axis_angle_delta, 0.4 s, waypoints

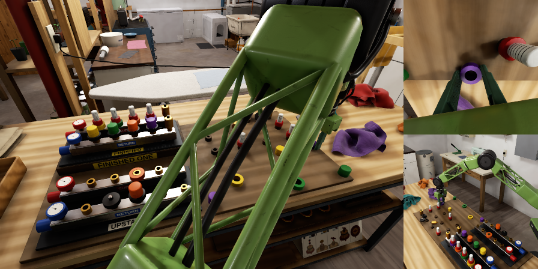R 979 -309 877, 0 -1 -100, 65 76 -1, 40. Base. Camera 272 -137 1367, 76 27 -59, 33 -94 0

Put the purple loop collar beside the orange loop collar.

position: -2.1 2.6 2.4; gripper: 3.5
base: 0.0 0.0 0.0
